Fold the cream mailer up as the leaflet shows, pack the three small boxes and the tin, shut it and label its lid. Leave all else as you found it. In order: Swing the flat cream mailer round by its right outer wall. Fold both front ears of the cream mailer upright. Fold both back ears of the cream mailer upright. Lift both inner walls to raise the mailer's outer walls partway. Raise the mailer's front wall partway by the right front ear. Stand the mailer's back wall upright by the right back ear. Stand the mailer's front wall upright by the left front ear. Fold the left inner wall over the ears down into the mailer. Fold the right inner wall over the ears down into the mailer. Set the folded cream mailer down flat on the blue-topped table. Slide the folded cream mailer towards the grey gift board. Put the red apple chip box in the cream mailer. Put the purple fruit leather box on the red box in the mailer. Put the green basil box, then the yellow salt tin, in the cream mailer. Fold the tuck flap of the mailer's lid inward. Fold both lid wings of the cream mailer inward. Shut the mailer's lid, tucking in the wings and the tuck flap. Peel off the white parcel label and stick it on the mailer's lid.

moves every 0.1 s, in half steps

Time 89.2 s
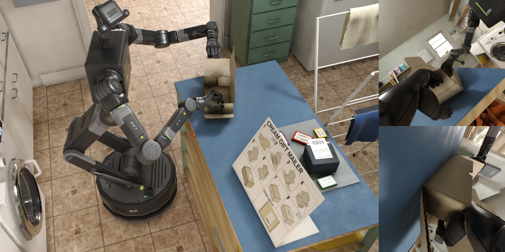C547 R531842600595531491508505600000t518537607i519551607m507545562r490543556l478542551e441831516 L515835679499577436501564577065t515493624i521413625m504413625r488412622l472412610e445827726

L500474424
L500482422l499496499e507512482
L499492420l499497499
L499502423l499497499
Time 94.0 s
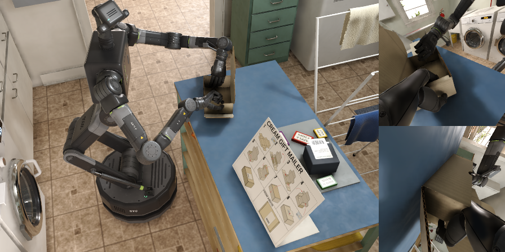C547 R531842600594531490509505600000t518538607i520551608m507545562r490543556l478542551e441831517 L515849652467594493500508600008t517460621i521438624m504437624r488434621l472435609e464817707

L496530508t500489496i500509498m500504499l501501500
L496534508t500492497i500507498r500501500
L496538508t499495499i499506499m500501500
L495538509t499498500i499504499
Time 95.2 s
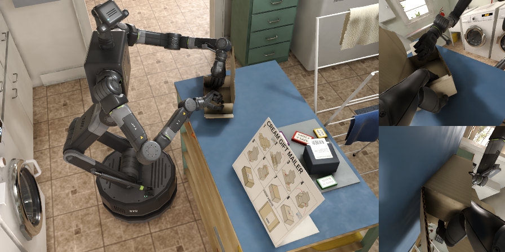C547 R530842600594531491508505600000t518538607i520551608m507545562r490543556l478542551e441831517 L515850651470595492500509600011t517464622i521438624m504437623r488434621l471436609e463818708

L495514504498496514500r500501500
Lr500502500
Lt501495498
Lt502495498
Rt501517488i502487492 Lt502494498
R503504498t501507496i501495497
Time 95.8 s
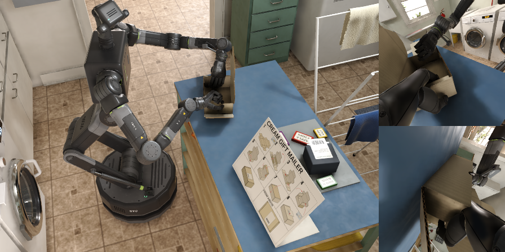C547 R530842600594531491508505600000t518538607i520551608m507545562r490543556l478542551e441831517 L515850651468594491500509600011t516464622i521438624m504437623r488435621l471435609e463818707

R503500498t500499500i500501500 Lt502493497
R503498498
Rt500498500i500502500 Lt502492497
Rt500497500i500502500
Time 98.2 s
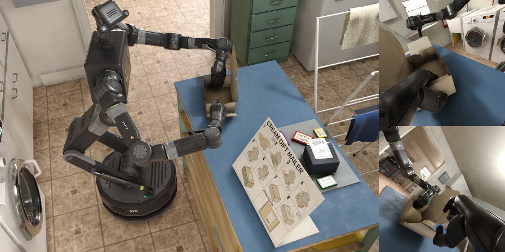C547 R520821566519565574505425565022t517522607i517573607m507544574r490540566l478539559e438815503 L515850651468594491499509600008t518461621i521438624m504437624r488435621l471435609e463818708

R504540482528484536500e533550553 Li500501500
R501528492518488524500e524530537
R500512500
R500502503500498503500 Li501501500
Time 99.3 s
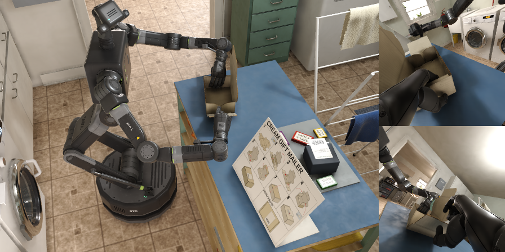C547 R520827564502556583514418555022t517522607i517573607m507544574r490540566l478539559e443822510 L515850651468594491499510600008t518461621i522438625m504437624r488435621l471435609e463818708

R504494525490494497500t500498499i500501500
R508492547484486495500i500502500 Li499500499
R507498552484488495500t500498500 L495516506
R504504545486496498500
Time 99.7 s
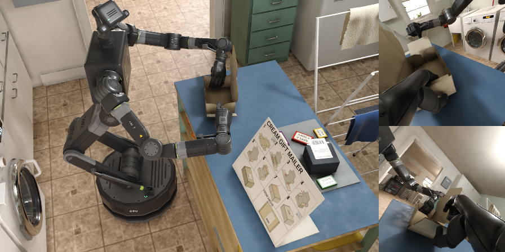C547 R521827570498562578508422562024t517520606i517574607m507544574r490540566l478539559e448820513 L515850651468594491499510600008t518461621i521438624m504437624r488435621l471435609e463818708

R499488544487500500500 Lt500499500
R495462552489500499500
R496452564489500499500
R496456571490500500500e517480502
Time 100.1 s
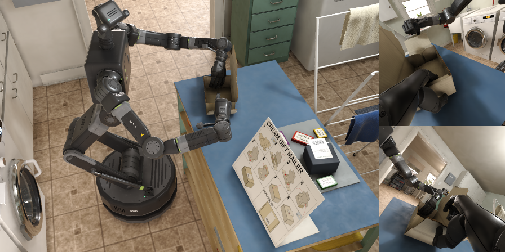C547 R520822580498569572508428569025t517519606i517575607m507544574r490540566l478539559e449818513 L515850651468594491499510600009t517461621i521438624m504437624r488435621l471435609e463818708

R496464574489500499500
R496470576487502500500 Li501500501
R496480584487502500500
R496490586489500499500
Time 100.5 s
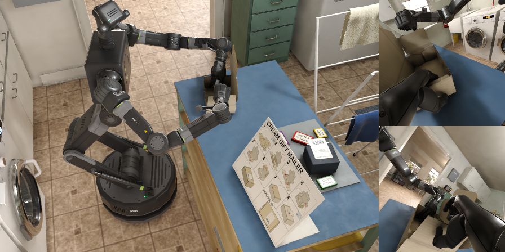C547 R520816596498575566508434575025t517519607i517575607m507544574r490540566l478539559e454815516 L515850651468594490499510600009t518461621i521437625m504437624r488435621l471435609e463818708

R495502589492500499500
R494512588490500500500e527496532
R496524576483500498500
R498530562475500497500
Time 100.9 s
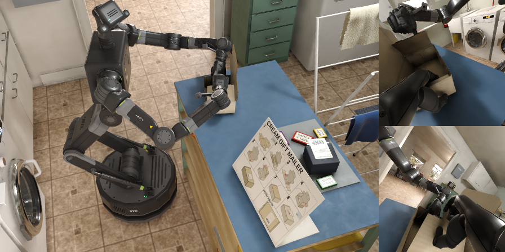C547 R519819612498581559507441581025t517519606i517575607m507544574r490540566l478539559e460814523 L515850651468594490499510600008t518461621i522437625m504437624r488435621l471435609e463818708

R497538548469502499500
R498542537464502500500 Lt500501500
R498544527463500498500 Lt500501500
R499542521465500497500
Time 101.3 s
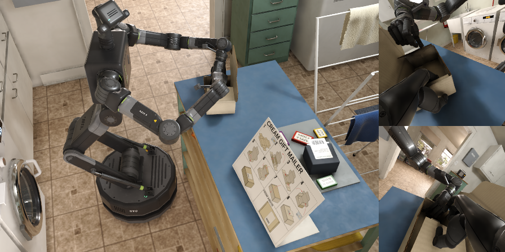C547 R519827619499593538507462592025t517519606i517575607m507544574r490540566l478539559e466809528 L515850651468594491499510600009t517462621i522438625m504437624r488435621l471435609e463818708

R498540514463500498500 Lt500499500
R500536510465500497500t499500500
R499522506476500498500
R500504503494500499500e503490500
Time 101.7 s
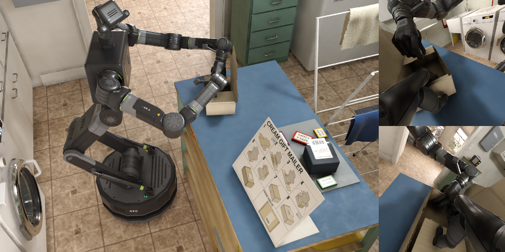C547 R519835620500599516507484598025t516519606i517575607m507544574r490540566l478539559e470804532 L515850651468594491499509600009t517462621i522438625m504437624r488435621l471435609e463818708

R499476496523500500500e487510480
R499452488545500503500
R501440474555500503500 Li499501499
R502438460555500503500t501499500
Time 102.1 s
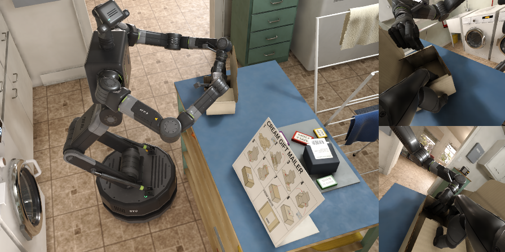C547 R519828620499594535507465594025t515520606i517575607m507544574r490540566l478539559e465808527 L515850651468594491499509600009t517461621i522437625m504437624r488435621l471435609e463818708

R504444434547500502500
R505454408534500502500
R506474392523500500500t501500500e459508450
R505492385516500501500
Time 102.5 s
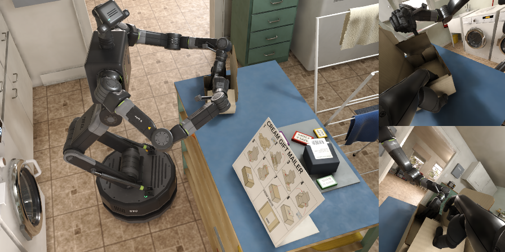C547 R520817602499579562507439579026t517519606i517575607m507544574r490540566l478539559e457814518 L515850651468594491499510600009t517461621i521438624m504437624r488435621l471435609e463818708

R504510391 Li501501500
R505518395
R504514416498500501500t499500500
R500504432496498501500
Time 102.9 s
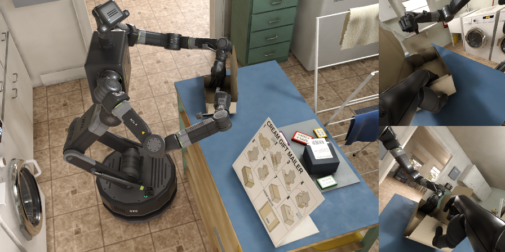C547 R520820581499577564508436576025t517519606i517575607m507544574r490540566l478539559e450814512 L515850651468594491499510600009t517461621i522438624m504437624r488435621l471435609e463818708

R497498427492494496500e493476480 Lt500499499
R493496412490490493500e493470478
R489496407490488493500e493472480
R488498419491488495500e497478487 Li499501500
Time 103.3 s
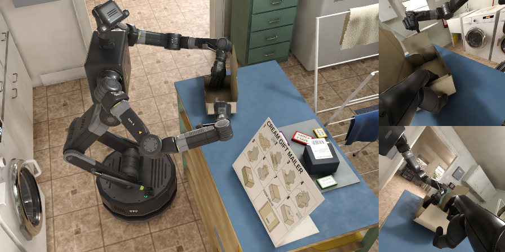C547 R519820564499580560501441580025t516519606i517575607m507544574r490540566l478539559e448809507 L515850651468594491499510600009t518461621i522438624m504437624r488435621l471435609e463818708

R493498455495492496500
Lt500499500
R500498503 Li500499500
hold
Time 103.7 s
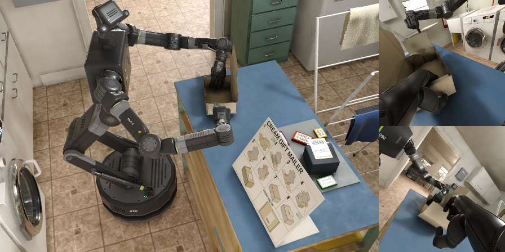C547 R518820557498582558497442581025t516519606i517575607m507544574r490540566l478539559e448807507 L515850651468594491499510600009t517462621i521438624m504437624r488435621l471435609e463818708

hold
Ri500500501
Rt501498505i499504507m499500506r500500501 Li500501500
Rt502491513i500514515m498505524r500499515l501497507
Rt500480517i502525516m498529545r498510540l501501528
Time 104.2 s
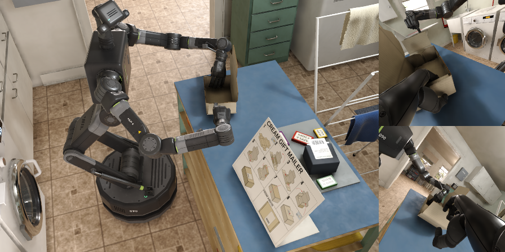C547 R518820557498582558497442582030t517516611i516580615m505544582r490539569l479539560e448807507 L515850651468594491499510600009t517461621i521438624m504437624r488435621l471435609e463818708

Rt499473512i503523510m499553544r496544554l497527547
Rt500478505m501554529r496559540l492561537
Rt499487500i502502500m499533508r499554517l492559517 Lt500499500
Rt499495499i502502499m499518499r501530500l496541496
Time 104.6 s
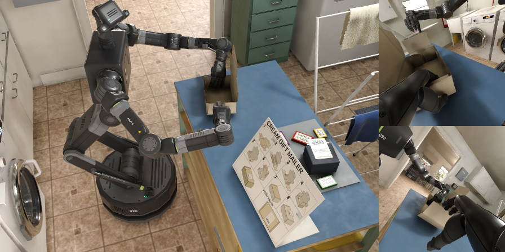C547 R518820557498582558497442582096t517489624i519602625m505597627r486593624l472588608e448807507 L515850651468594491499510600009t517461621i521438625m504437624r488435621l471435609e463818708

Rr501513498l500515494
R499502506t499503501i501498500m499498499r500499499l501492504
R501512524t499509501i500493500m500488500r500491499l501494503
R502526542t499511501i500492499r500489500
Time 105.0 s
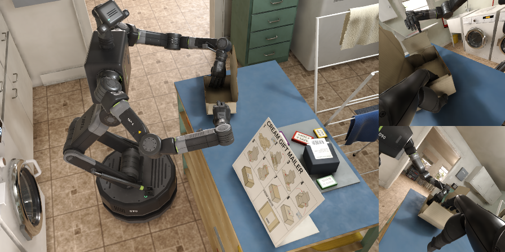C547 R518821559498582558497442582093t515491624i521599626m504599625r487600622l472595607e449808507 L515850651468594491499509600009t517461621i521438625m504437624r488435621l471435609e463818708

R501544537t500512500i500494499m500488500r500489500l500497501
R498554524t500511500i500492499m500495500r500495500l500494502
R498550517t500505500i500495500m500495500r500495500
R499534518t500505500i500495500r500497500l500497501
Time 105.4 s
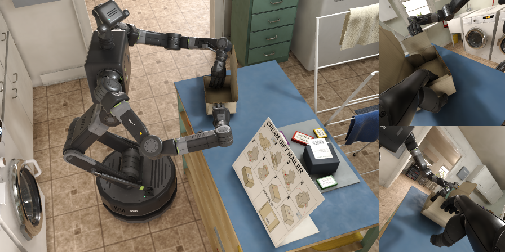C547 R518831565498582558497442582069t515505624i521588625m504589625r487590622l472590609e448813509 L515850651468594491499510600009t518461621i521438625m504437624r488435621l471435609e463818708

R499518526499500498500t500508500m500497500r500497500
R498506534502498499500t500502500m500499500
R498492550514498499500e503514510
R497486565524500502500e502522516
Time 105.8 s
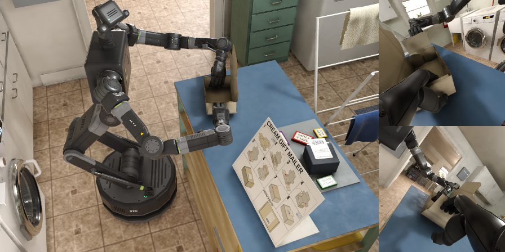C547 R518833571498580561496439579064t515508624i521587625m504586625r487588622l472589609e449816511 L515850651468594491499510600009t518461621i521438625m504437624r488435621l471435609e463818708

R494484575518500501500
R495484579
R495490582
R495500582
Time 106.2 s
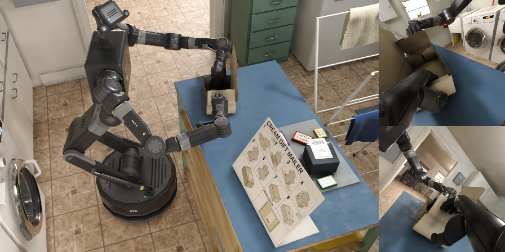C547 R517830587497574567496433574064t515507624i521586625m504587625r487588622l472589609e451820516 L515850651468594491499510600009t517461621i521438625m504437624r488435621l471435609e463818708

R495512569
R497518555e506512518
R496522538m500501500e503510513
R498524524t500499500i500501500m500502500e500510510
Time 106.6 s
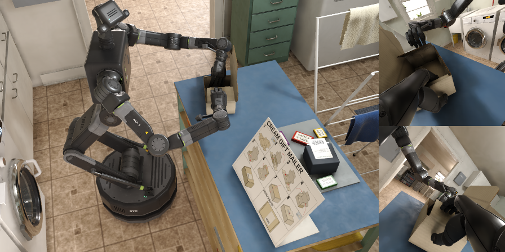C547 R517833599497574567496433574064t515507624i521586625m504586625r487588622l472589609e452822520 L515850651468594491499510600009t517461621i521438625m504437624r488435621l471435609e463818708

R499526518
R498526517496500501500t500501500i501500500m500500501r500498500l500498500
R500518513484500499500t500507500i500496500m500498500r500494500l500494500
R500510510476500498500t500509500i500495500m500497500 Lt500499499
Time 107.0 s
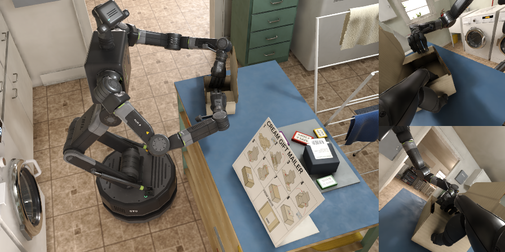C547 R516839601497577564496436577064t515508624i521587625m504588625r487585622l472587609e453823521 L515850651468594491499509600009t517462622i521438625m504437624r488435621l471435609e463818708

R500506507473502498500m500497500
R499508506473502501500t500506500i500495500m500496500r500497500l500498500
R499508506473500501500t500506500i500495500r500497500l500497500
R500506507474500502500t500505500i500495500m500496500r500496500l500497500
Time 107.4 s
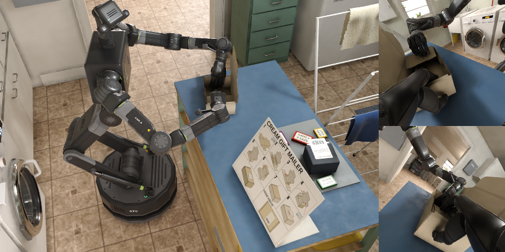C547 R516841601498587548497452587054t515514624i521582625m504583625r487580622l472582609e456818520 L515850651468594491499509600009t517462621i521438625m504437624r488435621l471435609e463818707

R502506506476500505500t500505500i500495500m500497500r500496500l500496500
R501506504476498508500t500505500i500495500m500496500r500496500l500497500
R502506503476498508500t501506499r500496500l500497500
R501506502476498508500t501506499i500496500m500496500r500499500l500497500 Lt500498500
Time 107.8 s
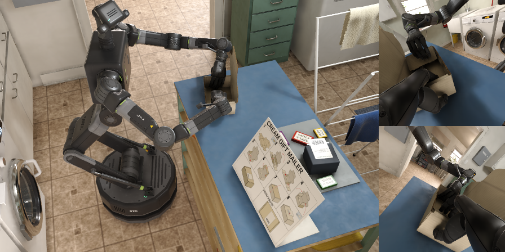C547 R517842601493594533498467594045t515518624i521577625m504579625r487576622l472578609e460814522 L515850651468594491500509600009t517462621i521438625m504437624r488435621l471435609e463818707

R501506502476500508500t501506499i500496500m500496500r500499500l500496500e521472511
R500506503476498508500i500496500r500498500
R501504502476498508500t500504500i500496500m500497500l500497500
R501504502477498510500t500504500i500496500m500497500r500499500l500497500
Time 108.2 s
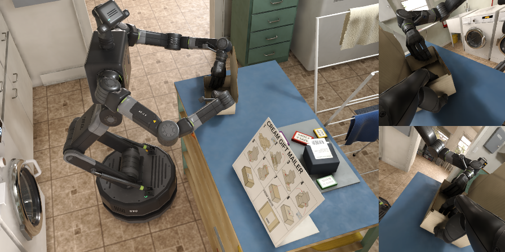C547 R517844600486598517498483598036t516523624i521573625m504576625r487575622l472574609e464808526 L515850651468594491500509600009t517461621i521438625m504437624r488435621l471435609e463818707

R501504502479496509500i500496500m500497500r500499500l500497500
R502504499478496507500t500504499i500496499m500496499l500497500
R501504502478496507500t500506499i500496499m500496499r500499500l501497500
R502504499485498509500t500506499r500499500
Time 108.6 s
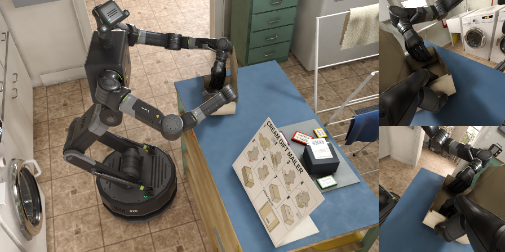C547 R517845600480598501496498600029t516527623i521570625m504572625r488574622l472570609e469805531 L515850651468594491500509600009t517461621i521438625m504437624r488435621l471435609e463818707

R502508496510502510500r500499500
R501514492531508511500t500505499i499496500m500498500r500499500l500498500
R498520491524506512500t500506499i499495499m500497500r500498500
R496518498507502512500t500506499i500495499m500497500
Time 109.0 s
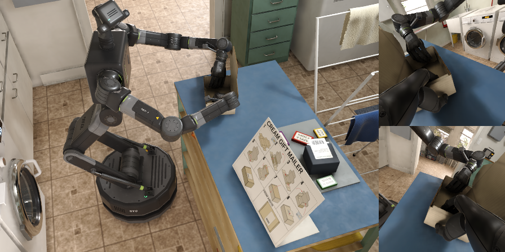C547 R517847598473595513500486599022t516532623i521567625m504570624r488572622l473568609e467809531 L515850651468594491500509600009t517461621i521438625m504437624r488435621l471435609e463818707

R495510504499500508500t500507499i500495499m500496500r500498500
Rt501507498i500495499r500498500
Rt501509497i500494499
Rt501511497i500493499m500496499r500498499
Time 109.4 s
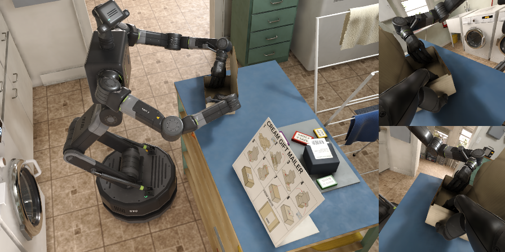C547 R516848599469594513500487599019t515533623i521566624m504568625r488570622l473568609e468809532 L515850651468594491500509600009t517461621i521438625m504437624r488435621l471435609e463818707

Rt501511497r500498499
Rt501512497i500492499m500496499 Lt500498499
Rt502514496i500492498m500495499r500499500
R497504502500500503500t502515495i499491498
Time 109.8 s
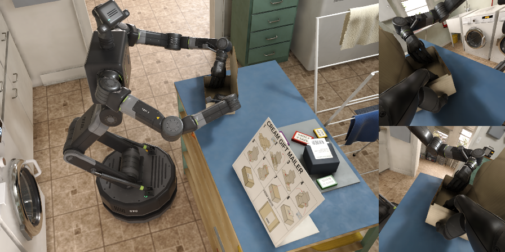C547 R517848598469594513501487599016t516534623i521564625m504566625r488568621l473568609e468809532 L515850651468594491500509600009t517461621i521438625m504437624r488435621l471435609e463818707

R496508501499498508500t502517494i499490497m500494498r500499500
R494512499497498510500t502517494i499489497m500494498r500499500l500499500
R496514498t502517494i500488496m500494498
R496514495497500502500m500494499r500498500 Lt500498499
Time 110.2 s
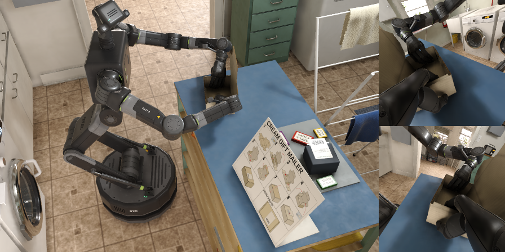C547 R516849598465593512500487599010t516538622i521563625m504564624r488567621l473567609e468809533 L515850651468594491500509600009t517462621i521438625m504437624r488435621l471435609e463818707

R495516494494498502500t501513495i500490497m500495499r500499500
R495518494490496503500t501511496i500491497m500496499
R496520495487498503500t500507498i500492498l500499500
R496524495490498503500t500503499i500494498m500498499
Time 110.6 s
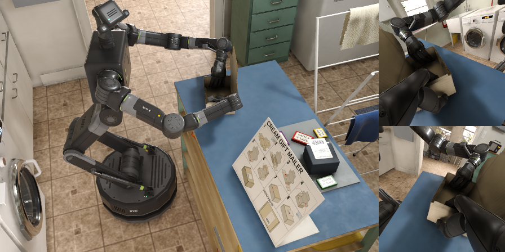C547 R516849597466594506498493600005t517541621i521561624m504562624r488566621l472567609e469808534 L515850651468594491500509600009t517461621i521438625m504437624r488435621l471435609e463818707

R495528496t499500500i499495499m500499500
R496530495t499501500i499497499
R495532494t499500501i500498500
R495532494m500500501
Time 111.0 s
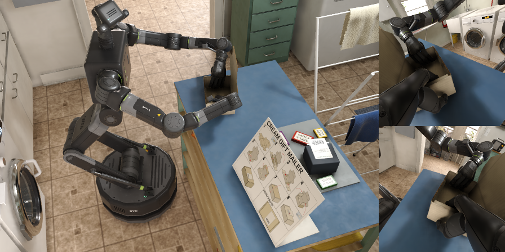C547 R517850597468595504496494600007t516539622i521560624m504561624r488566621l472566609e469808535 L514850651468594491500509600009t517461621i521438625m504437624r488435621l471435609e463818707

Rt500499500i500499500r500501501
R494528495499504511500
R493526498501504512500t500501500i499500500m500500499r500499500l501500500 Lt501498500
R494526499501504512500t500501500r500499499l500501500e498508504
